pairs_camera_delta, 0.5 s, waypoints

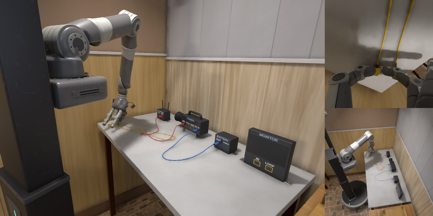R -308 96 1244, -20 94 27, -32 20 -92, 14, tips 0 -20 158, 30 125 157, 0 18 160, -30 122 159. Base. Camera 462, 2 -96 -27

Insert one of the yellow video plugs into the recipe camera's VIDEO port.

position x=+1 y=+20 z=+6 rotation rx=+0.2 ry=+0.0 rz=-0.1 grip=-2 thumb thumb_x=+0 thumb_y=+3 thumb_z=+0 index index_x=+0 index_y=+0 index_z=+0 middle middle_x=+0 middle_y=-2 middle_z=+0 ring ring_x=+0 ring_y=+3 ring_z=-3 | base forward=+0 left=+0 turn_left=+0.0
